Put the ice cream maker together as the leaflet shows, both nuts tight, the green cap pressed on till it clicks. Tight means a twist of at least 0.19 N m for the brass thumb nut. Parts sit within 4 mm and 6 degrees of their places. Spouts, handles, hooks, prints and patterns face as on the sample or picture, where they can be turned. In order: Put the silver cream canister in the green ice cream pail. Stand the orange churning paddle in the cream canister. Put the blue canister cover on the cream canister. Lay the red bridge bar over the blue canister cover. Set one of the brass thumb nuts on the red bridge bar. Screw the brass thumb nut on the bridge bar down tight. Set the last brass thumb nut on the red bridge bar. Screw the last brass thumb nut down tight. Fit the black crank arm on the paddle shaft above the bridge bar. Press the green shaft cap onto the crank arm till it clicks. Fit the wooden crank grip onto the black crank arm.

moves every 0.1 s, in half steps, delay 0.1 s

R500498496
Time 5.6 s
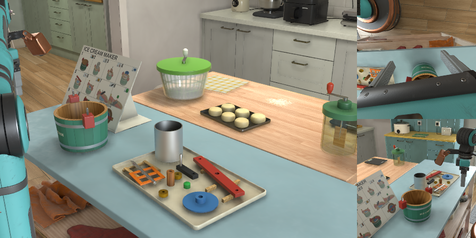C523 R369608560500600500420500559110

R508490499
R518478499
R546470505
R578472509
R607482515
R627492519
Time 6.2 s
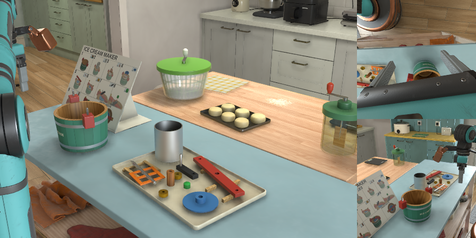C523 R375604561500600500420500559110

R635500519
R637508519
R637512519
R637518521
R637522521
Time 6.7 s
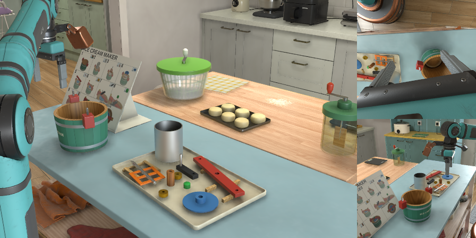C523 R403605566499600500420500559110

R637524519
R637526519
R637530519
R635534521
R635536519
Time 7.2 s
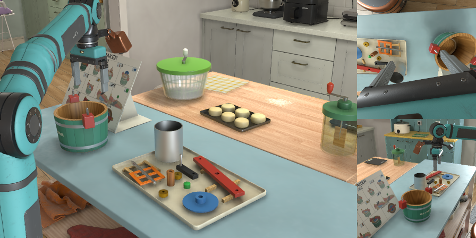C523 R433610571499600500420500559110

R633538519
R633544519
R629548519
R627552519
R625558519
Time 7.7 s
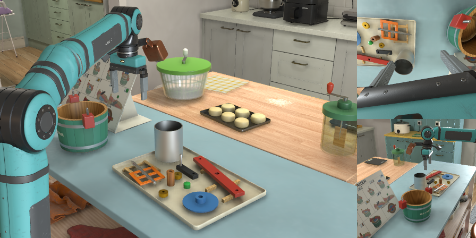C523 R462620576499600500420500559110

R621566518
R609572518
R589576514
R564572508
R538566503
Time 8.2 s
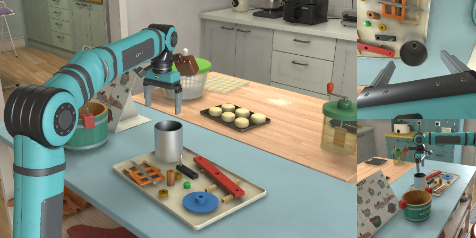C523 R487634580499600500420500559110

R518550501
R506534498
R502518498
hold
R500500498
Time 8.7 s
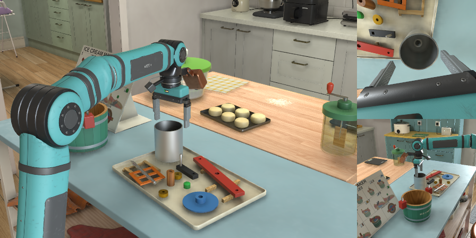C523 R492645581500600500420500559110

hold
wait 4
R498494496
hold
hold
hold
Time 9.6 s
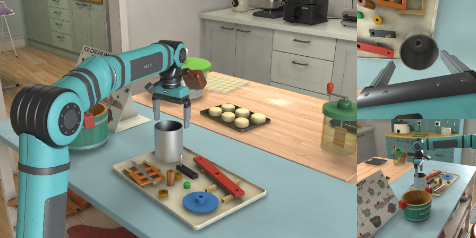C523 R492645581500600500420500559110

R498500498
R492504497
R484512497
R484522497
R488532497
R494534498
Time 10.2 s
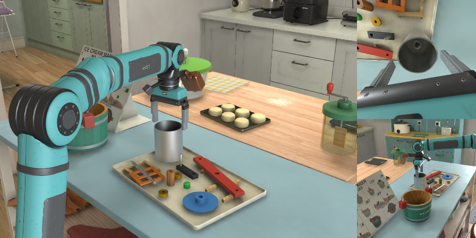C523 R490647580500600500420500559110

R496530498
R498518498
hold
hold
R500496498502500500460
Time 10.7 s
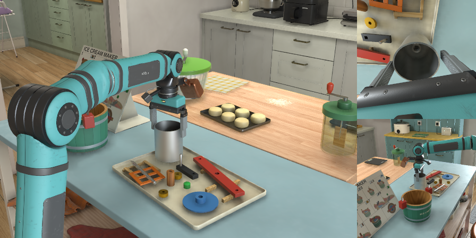C523 R489653580500600500420500559110

R500496498500500500460
R500496496500500500460
R500498498500500500490
R498498498500500500490
R498498498500500500490
hold
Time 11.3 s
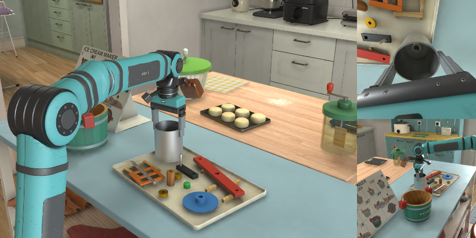C523 R489653580500600500420500559094

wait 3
R500488498
R500474498
R498448500
R494424506
R476404522
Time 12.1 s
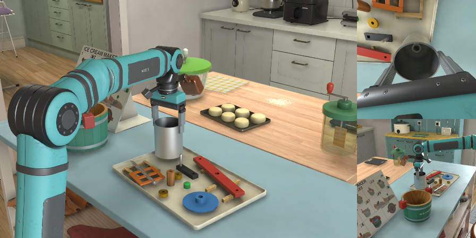C523 R489648581500600500420500559094

R457396543
R436402562
R421412571
R409424572
R399432571
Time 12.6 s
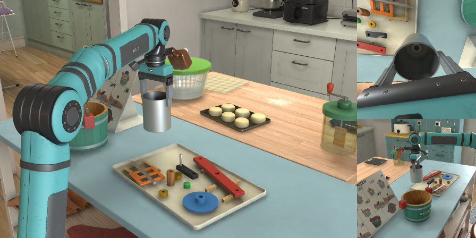C523 R478628592500600500420500559094

R391438565
R385446562
R382452554
R378458550
R373462541
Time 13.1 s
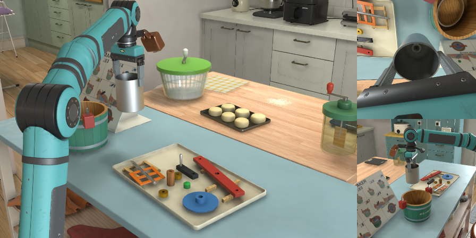C523 R453617606500600500420500559094

R369468535
R366476527
R366484521
R375494509
R390506502
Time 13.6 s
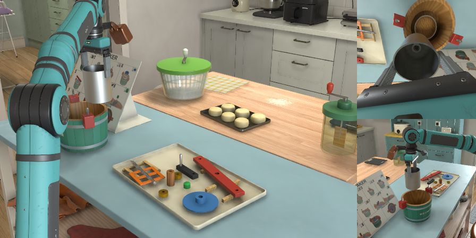C523 R425612613500600500420500559094

R418522496
R446530494
R474530496
R490520495
R498510496
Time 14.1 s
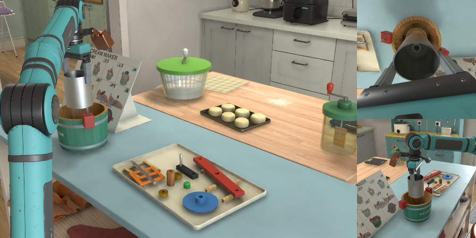C523 R410618613500600500420500559094

hold
hold
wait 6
R502512496
R502530496
R502554496
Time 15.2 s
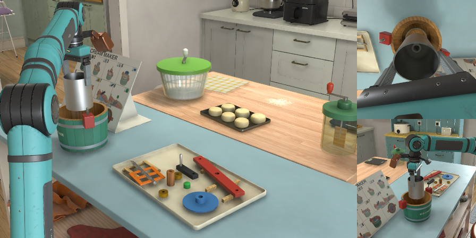C523 R410619613500600500420500559094

R502572496
R500588496
R500594496
R500584496
R500570496
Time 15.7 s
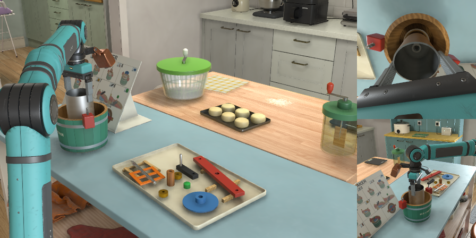C523 R410636613500600500420500559094

R500550496
R500536496
R500526496
R500520496
R500512498
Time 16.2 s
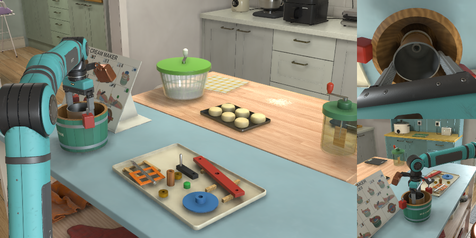C523 R410648613500600500420500559094

R500504498
hold
hold
R500498498500500500515
hold
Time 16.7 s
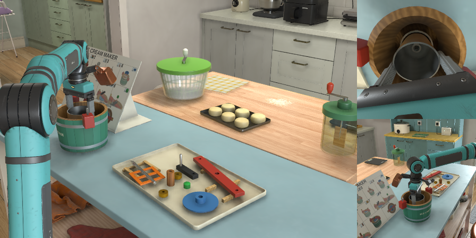C523 R410651613500600500420500559094

hold
hold
R500496496
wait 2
R500490498
R500480498
R500458498
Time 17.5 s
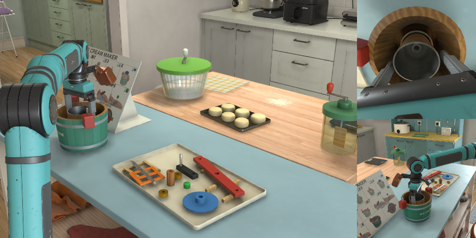C523 R410650613500600500420500559109

R504442496502502500500
R521434493502508498500
R543438489506518496500
R574452479511542489500
R601464467515566483460
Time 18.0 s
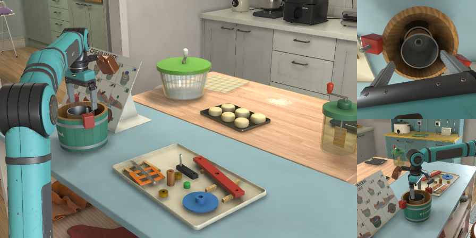C523 R414639612501600502424500565109

R616480452518584475460
R618492440516592471460
R613504428512594467460
R608512417508596464460
R599522407503596462479
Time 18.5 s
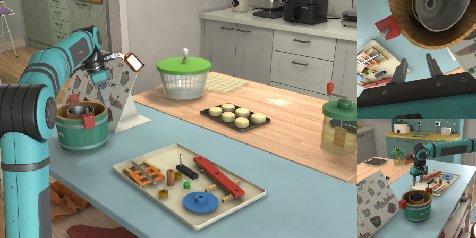C523 R438636601523597505477500597034

R589530398498596464500
R576540391492596463500
R564548386486596465500
R550560389480596469500
R537570396478592472500
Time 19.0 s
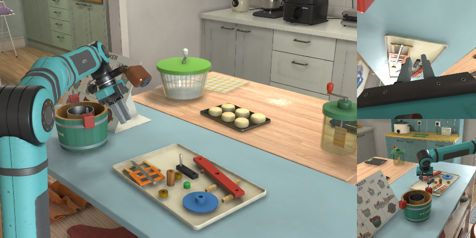C523 R456644579542588478547499588023

R522576413477582478500
R513576431481566483500
R503568456487544489500
R502558474490524495500
R501540488
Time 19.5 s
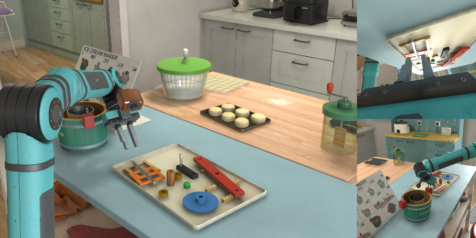C523 R460660564535577447584499554023

R500526494
hold
hold
hold
hold
R500514498
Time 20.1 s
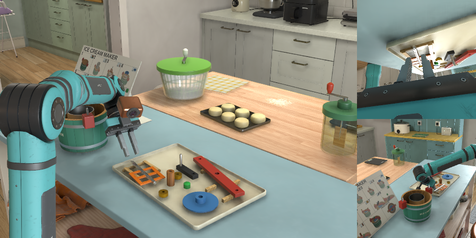C523 R460665564533576445586500552023

R500530498502502500500
R500542498
R500540498
R498526498
hold
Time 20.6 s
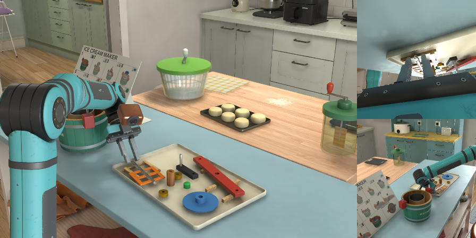C523 R460672564533577445586500551023

R500500498
R500498498500500500477
hold
hold
hold
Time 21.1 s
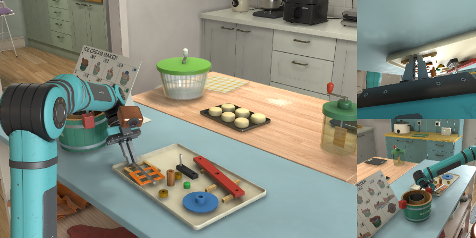C523 R460673564533577445586500551007

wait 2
R500488498
R500476498
R502454498
R500432500502498502500
R499408516513488509500
R496388534527478518500
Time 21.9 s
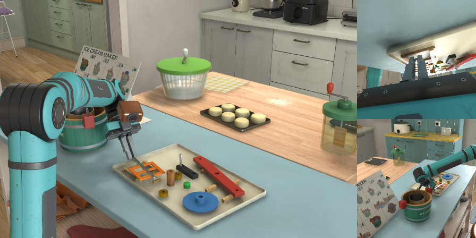C523 R460667564532577445586500551007

R488376555540464529500
R481372571549456539500
R470374584551452548500
R460374591551450552500
R449378595546450555500
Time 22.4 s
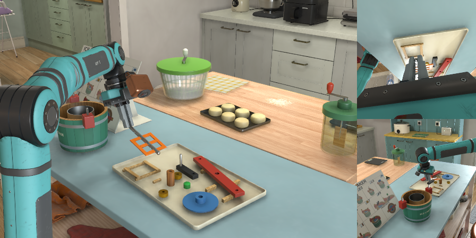C523 R457642576522595477570501571007

R439380594544448559500
R428384591538450565500
R418386589533450568500
R404388584527448570500
R395394575521448572500
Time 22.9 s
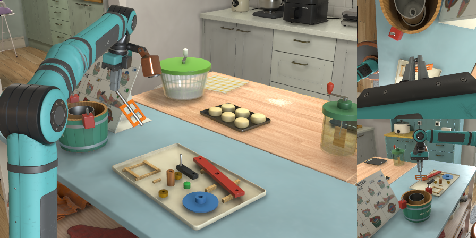C523 R443617597479597508538500592007

R385406564515450571500
R382420554509454569500
R389448540506462559500
R402478529501470544500
R431510515500482526500
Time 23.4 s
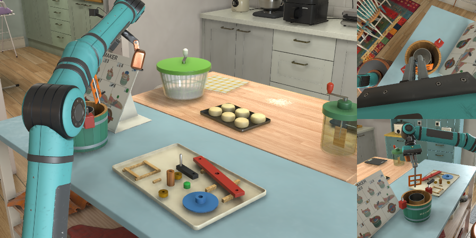C523 R419598611432574502503500600007

R458530505499490514500
R482532499
R496524498
R500510498
hold
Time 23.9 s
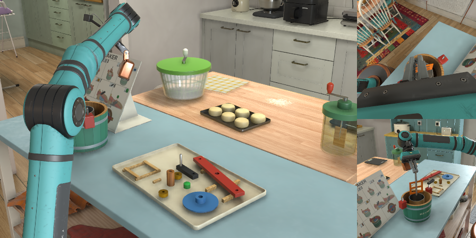C523 R409603613424565496494500600007

hold
hold
R500510496
R500522498
R500532496
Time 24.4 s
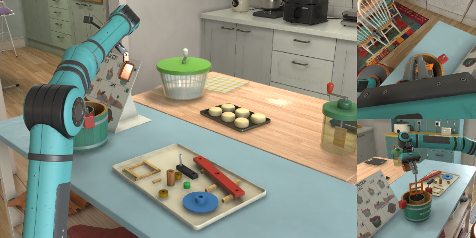C523 R409605613424565496495500600007

R502536496
R502540496
R502548496
R500560498
R500570496
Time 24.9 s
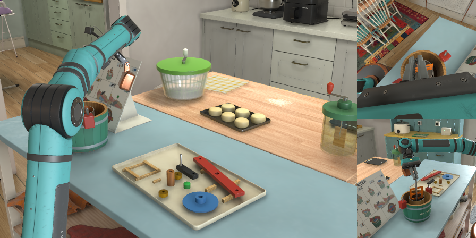C523 R409614613424565496494500600007

R500574498
R500570496
R500556498
R500540496
R502528496500500500500
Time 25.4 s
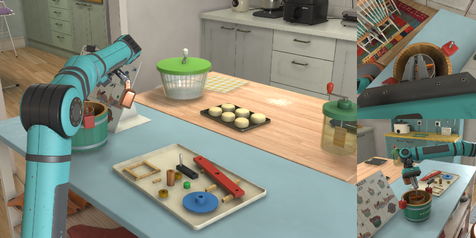C523 R409630613424565496494500600007

R502522496
R502514496
hold
hold
R500498498500500500519
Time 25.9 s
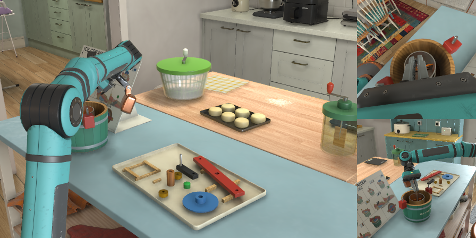C523 R409634613424564496494500600007

hold
hold
hold
hold
hold
